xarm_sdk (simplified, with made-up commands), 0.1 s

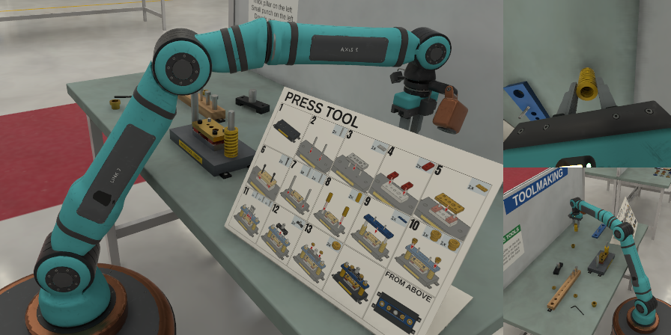R 632 -642 946, 0 0 -100, 92 -39 0, 33. Base. Camera -460 -871 1418, 74 47 -48, 54 -84 3
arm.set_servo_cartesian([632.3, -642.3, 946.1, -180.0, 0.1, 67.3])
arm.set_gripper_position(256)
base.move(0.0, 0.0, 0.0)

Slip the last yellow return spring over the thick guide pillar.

arm.set_servo_cartesian([616.8, -597.3, 970.3, -180.0, 0.2, 67.3])
arm.set_gripper_position(175)
base.move(-0.2, -0.1, 0.0)
